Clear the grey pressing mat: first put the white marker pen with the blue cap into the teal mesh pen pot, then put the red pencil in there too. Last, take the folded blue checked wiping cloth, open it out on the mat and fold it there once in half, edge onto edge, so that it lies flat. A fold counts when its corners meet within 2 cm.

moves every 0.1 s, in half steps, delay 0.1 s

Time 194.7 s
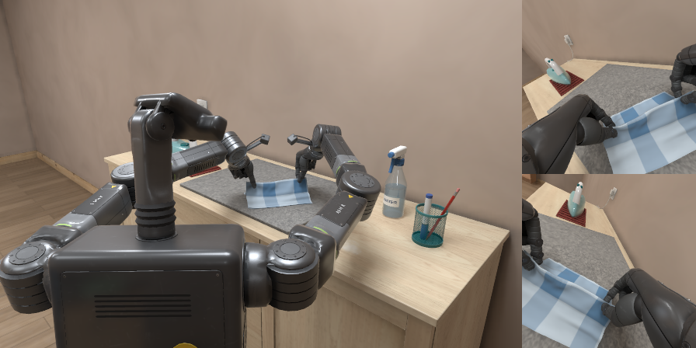C520 R536618566483598505479491597000t516541623i517555624m506545563r490543556l478542551e560590465 L496618558532594515521508403000t516458626i518444627m506455563r489457556l478458551e425585474

R490440527524502501500 L489442529526502499500i499517494
R487440535528502499500 L487442535530502497500e496486499
R486446539531502498500 L486448539532502496500e494488498
R486454539530504497500 L486454539530502497500
R490468530524502498500 L488470531524502498500
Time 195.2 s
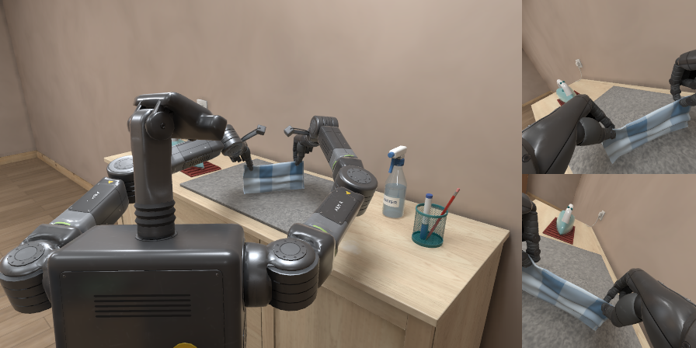C520 R534605575484596525480472594000t516541623i517555624m506545563r490543556l478542551e558587466 L494606566533588534520528406000t512459626i516446626m506455563r489457556l478458551e423581474

R494480518516502499500 L491480518514502498500
R498488506 L495490506508502499500
R496492499503500500500
hold
hold
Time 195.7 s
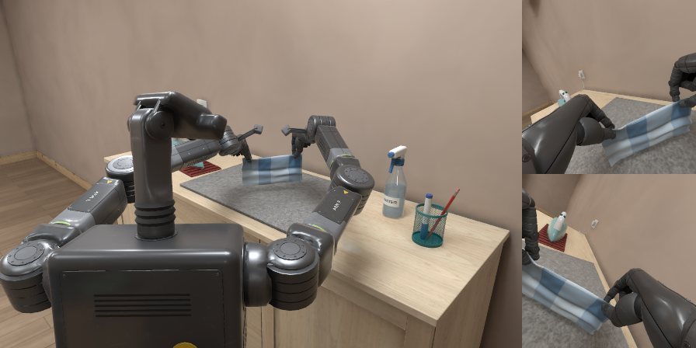C520 R533601580485592536480462590000t516541623i517555624m506545563r490543556l478542551e557587467 L493601571535583543519539410000t512459626i516446626m506455563r489457556l478458551e422581474

R498498496 L497498498
hold
hold
hold
hold
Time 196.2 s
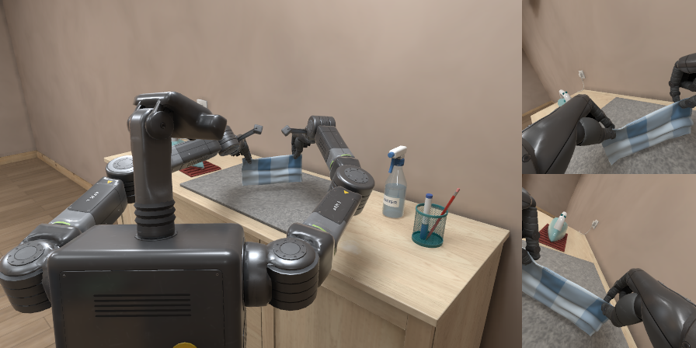C520 R533601580485592536480461590000t516541623i517555624m506545563r490543556l478542551e557587467 L493601572535583543519539410000t512459626i516446626m506455563r489457556l478458551e422581474

hold
hold
hold
hold
hold
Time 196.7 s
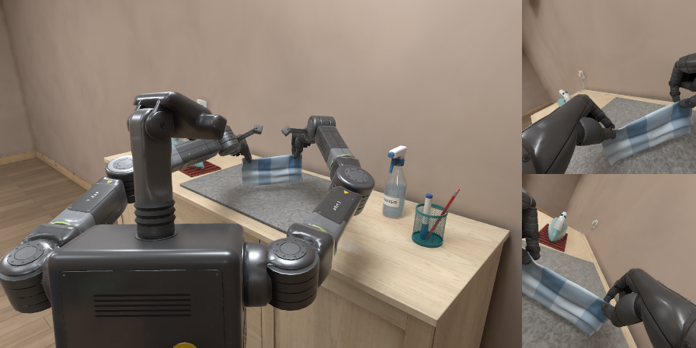C520 R533601580485592536480462590000t516541623i517555624m506545563r490543556l478542551e557587467 L493601572535583543519539410000t512459626i516446626m506455563r489457556l478458551e422581474

hold
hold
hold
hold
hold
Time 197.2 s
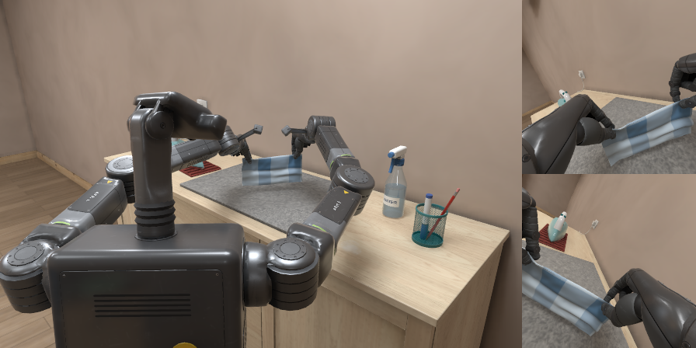C520 R533601580485592536480462590000t516541623i517555624m506545563r490543556l478542551e557587467 L493601572535583543519539410000t512459626i516446626m506455563r489457556l478458551e422581474

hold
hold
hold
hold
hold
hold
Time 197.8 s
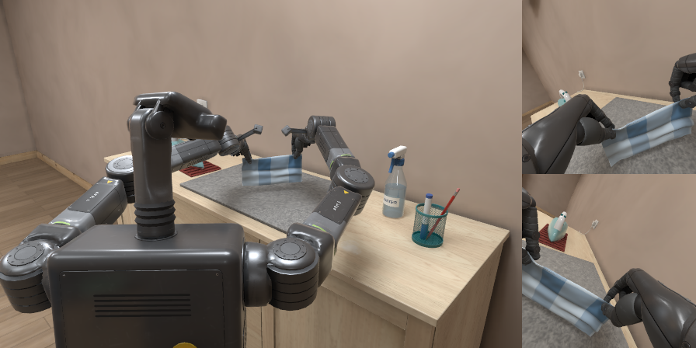C520 R533601580485592536480462590000t516541623i517555624m506545563r490543556l478542551e557587467 L493601572535583543519539410000t512459626i516446626m506455563r489457556l478458551e422581474

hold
R497504498502500501500 L498504496502498501500
R498512496503500502500 L498512496502498504500
R502528494505498506500 L500526493501496508500
R505536489505496511500 L503534490502496511500
R508540476501494513500 L509538474499494514500
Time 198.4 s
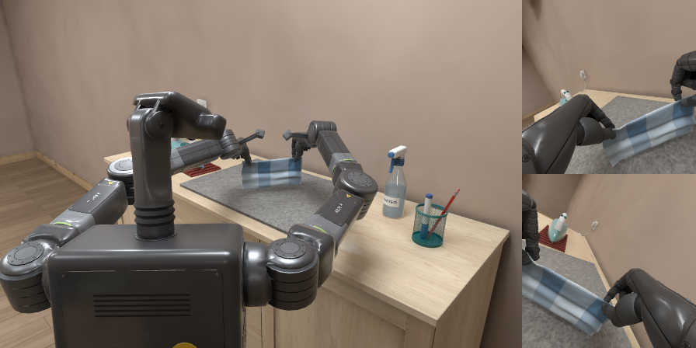C520 R533604580483591538481459589000t516541623i517555624m506545563r490543556l478542551e559590466 L493604571532584545519540411000t512459626i516446626m506455563r489457556l478458551e423582474

R513536462498492513500e542528474 L510534463497492515500
R515530449498492513500 L515528446498494513500
R518528441499494512500 L517526440499494512500e497514500
R516530437506496509500 L516530437505496511500e495522504
R517534440511496508500 L517534440510498510500e495534506
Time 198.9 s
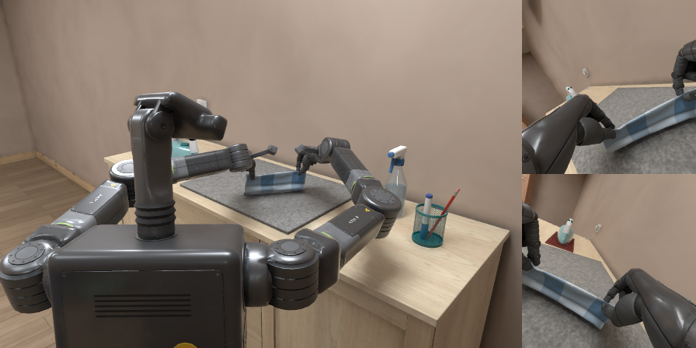C520 R537614570471588536480457588000t516541623i517555624m506545563r490543556l478542551e571597458 L496613560519587546519542411000t512459626i516446626m506455563r489457556l478458551e423584474

R515536442515498506500 L517536443514500508500e494534505
R515538446514498505500 L516540445514500505500e499542504
R512536449512500504500 L514536451513500502500e500544503
R510532455510500503500 L512532454512500501500e502540501
R508530459507500500500 L510528460509500502500e504540501
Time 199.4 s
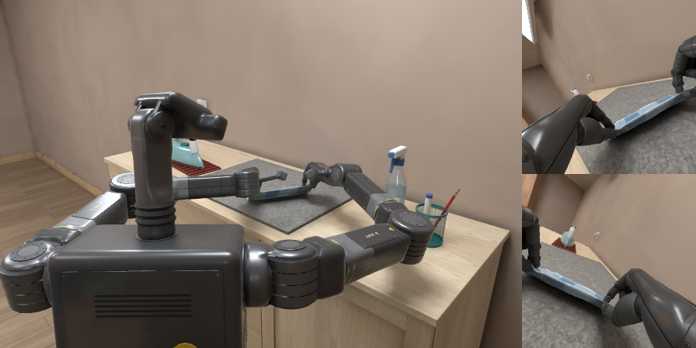C520 R541623557466582546482446582000t516541623i517555624m506545563r490543556l478542551e584605442 L500623548515582555517553417000t512459626i516446626m506455563r489457556l478458551e421592476

R509522464507498500500 L509522464506500502500e504538498
R506518468 L508518469504500501500e507532498
R504514471504500501500 L506514472
R501508478 L503510480503500500500
R501506486 L502506487
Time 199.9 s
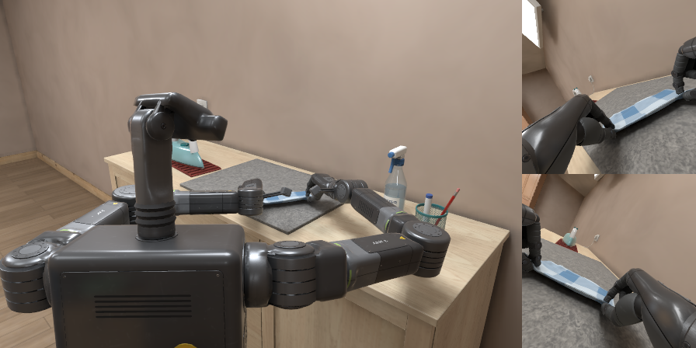C520 R543629549466579550482442579000t516541623i517555624m506545563r490543556l478542551e589607433 L503628540514580559517557419000t512459626i516446626m506455563r489457556l478458551e421600476

L500502493
R498498496
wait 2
Rt500505498i500495498m500500501 Lt504484495i502514495l500501500
Rt500499500i499500500m500500502r500500503l500500502 Lt504495498i501504498m500501504r501502503l501502502
Rt499491501i498507501m500499506r500498505l501497505 Lt503507499i499491501m500502508r501502507l501502506
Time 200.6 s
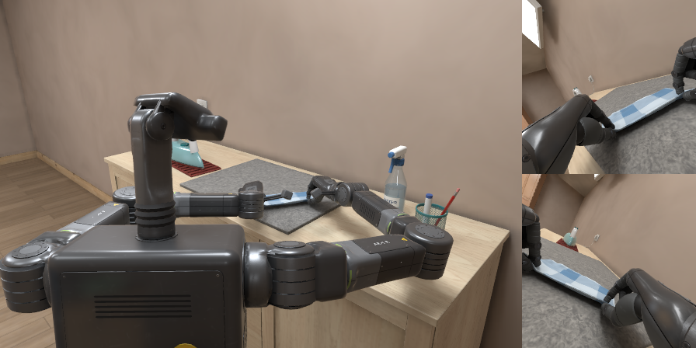C520 R543629548466580550482442579000t516541623i516555624m506545563r490543556l478542551e590607431 L503629539514579559517557420000t512460626i516447626m506455563r489457556l478458551e422601476

Rt500489501i499509501m500499510r500497509l501498505 Lt503511498i498486500m500501507r500502508l501502507
Rt500490501i499508501l500499503 Lt503511498i498483500m500500506r500501506
Rt500495501l500500502 Lt501508499i499489499m500499505r500501503l500501503
Rm500500502r500500502l500500502 Lt500503500i500498499m500500502r500500502
Li500503499m500500502r500500501
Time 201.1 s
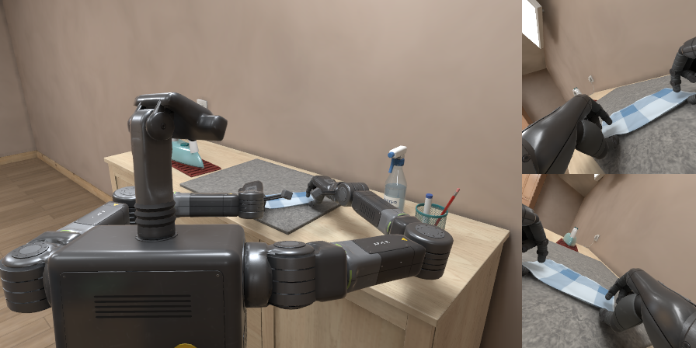C520 R543629548466579550482442579008t515531624i515564625m506544573r490540565l478540556e590607431 L503629539514579559517557420011t515471624i515433626m506456573r490460565l478461558e422601476

Rt500498501m500500501l500500502
Lt500499500
Rt499497501
hold
Rt499497500l501499501
R497498498t499494500i500502500 Lt500504500i500496500
R498492493t500487500i500508500 L499492494t500510500i500491500
R498484489t500479500i500513500 L499482492t500515500i500486500
R503462485495502496500t500477499i500513500 L496460485496498502500t500516500
R511438485490504493500t500480499 L490438483490498503500t500510500i500493500
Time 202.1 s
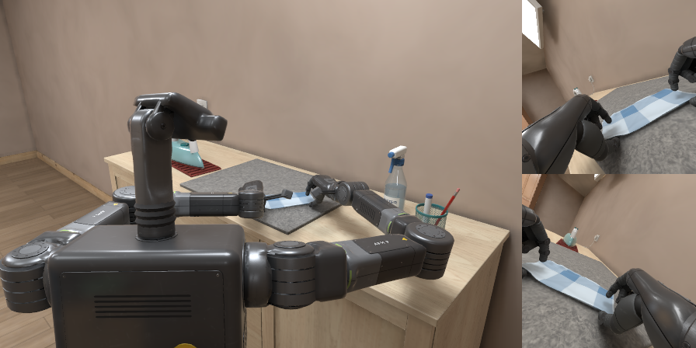C520 R543628547466580550482442579020t515523624i515571625m506544574r490540566l479539560e590606431 L503628538514579559517557420021t515478624i515428625m507456574r490460566l478461559e422601476

R514406491485506487500t500492499 L483410483480496503500t500503500e500438500
R518390496479508482500t500504501 L475394487475494504500t500499500e501408496
R519382501477508481500t500508501 L474386491472492504500e507392488
R520396503477508481500t500507501 L475398494472494504500e510392480
R516422502483506485500t500504500 L482420494478496503500e511412478
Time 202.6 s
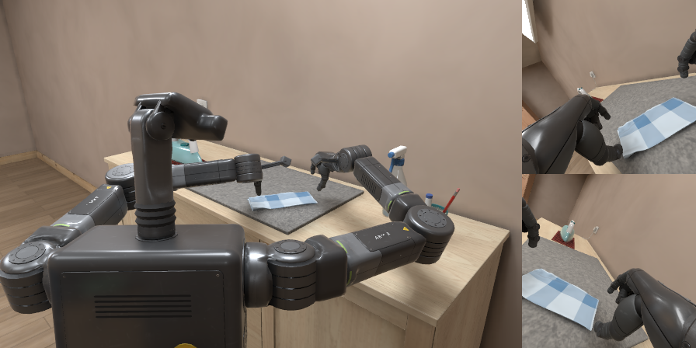C520 R547610546476588541481454587039t515508624i515579625m506544574r490540566l479539560e589597435 L500610535510587549518546413033t515487624i515421625m506456574r490460566l478461559e421584475

R510448500488504489500 L486446495486496502500e512446484
R504478498 L494476495e510480493
L497490498497500500500
R498496499
hold
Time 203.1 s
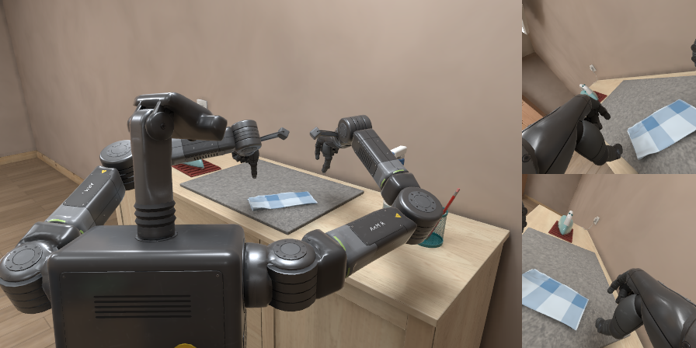C520 R551597546486594532480466592033t515514624i515580625m506544574r490540566l479539560e585591441 L496596534506593536520534408032t515486624i515421625m506456574r490460566l478461559e422571472

hold
hold
hold
hold
hold
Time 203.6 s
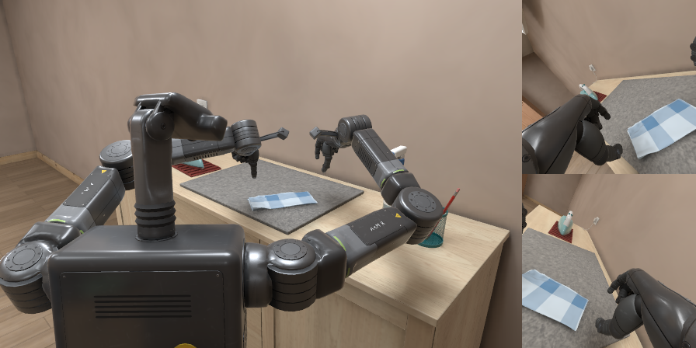C520 R551596546486594532480466592033t515514624i515580625m506544574r490540566l479539560e585591441 L496596534506593536520534408032t515486624i515421625m506456574r490460566l478461559e422571472

hold
hold
hold
hold
hold
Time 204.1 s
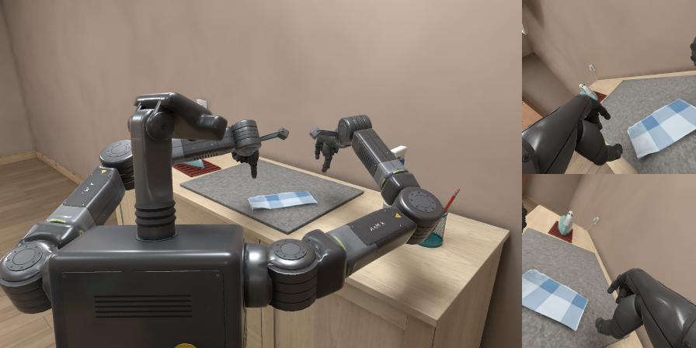C520 R551596546486594532480466592033t515514624i515580625m506544574r490540566l479539560e585591441 L496596534506593536520534408032t515486624i515421625m506456574r490460566l478461559e422571472

done
